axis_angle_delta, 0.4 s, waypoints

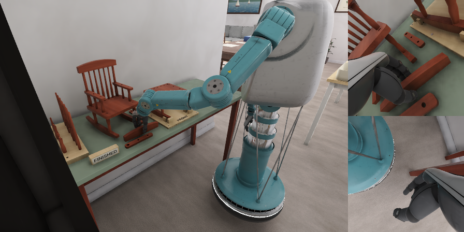R 37 -299 467, -66 -6 -75, 74 7 -67, 24, tips 15 19 124, 16 74 126, 6 43 74. L 547 411 750, 0 0 -100, -94 34 0, 31, tips 15 -24 125, 24 -70 126, 6 -70 125. Base. Camera 49 1034 1260, 39 -78 -49, -89 -45 0

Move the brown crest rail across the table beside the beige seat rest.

right gripper: 2.5; thumb: 0.0 0.0 0.1; index: 0.0 0.0 0.0; middle: 0.0 0.0 0.1
left position: 0.0 0.0 -0.2; rotation: 0.75 -0.62 0.23 0.1; gripper: 2.1; thumb: 0.0 -0.6 0.0; index: 0.0 0.6 0.0; middle: 0.0 0.5 0.0
base: 0.0 0.0 0.0
